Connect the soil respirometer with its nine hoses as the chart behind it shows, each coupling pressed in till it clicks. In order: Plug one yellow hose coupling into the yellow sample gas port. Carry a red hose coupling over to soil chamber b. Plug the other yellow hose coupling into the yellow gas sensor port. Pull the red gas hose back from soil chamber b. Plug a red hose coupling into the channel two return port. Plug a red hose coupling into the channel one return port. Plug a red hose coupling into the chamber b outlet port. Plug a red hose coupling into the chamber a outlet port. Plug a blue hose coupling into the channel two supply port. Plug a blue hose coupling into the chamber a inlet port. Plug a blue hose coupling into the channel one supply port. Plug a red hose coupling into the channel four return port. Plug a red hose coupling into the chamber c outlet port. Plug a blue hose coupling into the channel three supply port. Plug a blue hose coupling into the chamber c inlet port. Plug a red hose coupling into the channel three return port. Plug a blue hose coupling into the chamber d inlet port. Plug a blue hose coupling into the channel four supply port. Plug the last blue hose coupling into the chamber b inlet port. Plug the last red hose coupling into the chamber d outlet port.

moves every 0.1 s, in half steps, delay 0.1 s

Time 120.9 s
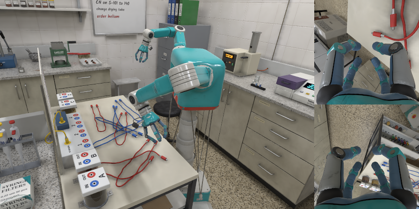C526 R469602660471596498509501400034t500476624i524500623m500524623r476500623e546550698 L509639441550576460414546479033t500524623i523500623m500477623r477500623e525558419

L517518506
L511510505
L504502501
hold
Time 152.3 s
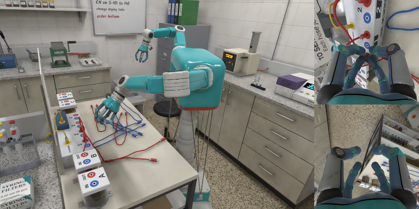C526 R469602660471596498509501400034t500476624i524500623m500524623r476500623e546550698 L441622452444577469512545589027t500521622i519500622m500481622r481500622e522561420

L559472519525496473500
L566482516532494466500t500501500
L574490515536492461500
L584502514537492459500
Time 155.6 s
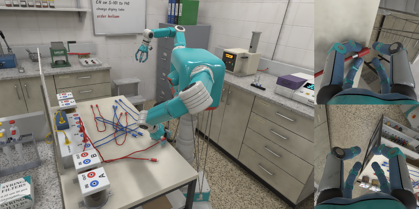C526 R469603660471596498509500400034t500476624i524500623m500524623r476500623e546551698 L514659471544577547485455588030t500524623i520500621m500481621r476500623e537573412

L504508500t500495500i499500502m500501502
Lt500495500i505500502m500496502r505500500
Lt500495500r505500500
Lt500495500r505500500
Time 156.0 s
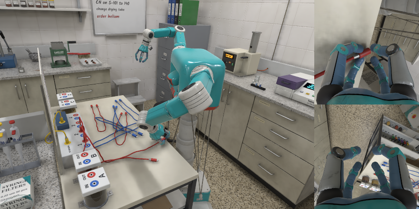C526 R469603660471596498509500400034t500476624i524500623m500524623r476500623e546551698 L514659471544577547485455588021t500517623i517500621m500483622r482500623e537573412

Lt500495500m500495502r505500500
Lt500495500m500495502r505500500
Lt500495500r505500500
Lt500495500r505500500
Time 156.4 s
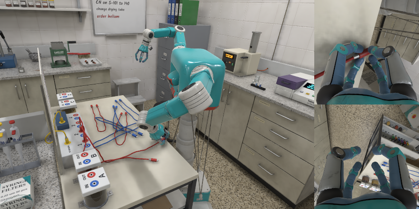C526 R469602660471596498509500400034t500476624i524500623m500524623r476500623e546551698 L514659471544577547485455588015t500511623i517500621m500483621r487500623e537573412

Lt500495500r506500500
Lt500500499r506500500
Lt500492495i494500498m500507498r511500494
Lt500478483i474500484m500526483r530500475
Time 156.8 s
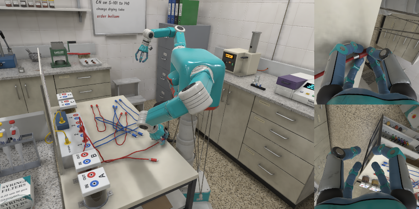C526 R469602660471596498509500400034t500476624i524500623m500524623r476500623e546551698 L514659471544577547485455588013t500509624i518500621m500483621r491500625e537573412

Lt500468471i461500465m500539464r541500452
Lt500467468i459500458m500540458r542500444
Li460500460m500539459r541500446
Lt500471471r540500449
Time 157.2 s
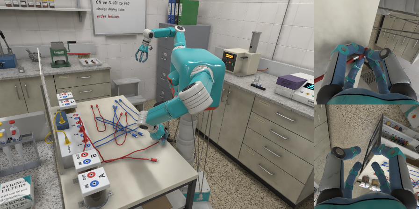C526 R469602660471596498509500400034t500476624i524500623m500524623r476500623e546551698 L514659472544576547485455588004t500503619i515500620m500486620r494500621e537573412

Lt500472472r539500450
hold
hold
L500498498
L500482498
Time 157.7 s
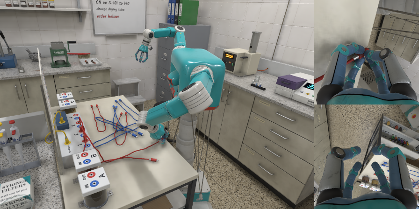C526 R469603660471596498509500400034t500476624i524500623m500524623r476500623e546551698 L514659472545576547485454588004t500503619i515500620m500486620r494500621e537573412

L500454498498500502500
L502424500497500506500t500476479i464500468m500536467r536500460
L502408502494502513500t500480484i470500476m500531475r532500469
L500404500488504518500m500531476
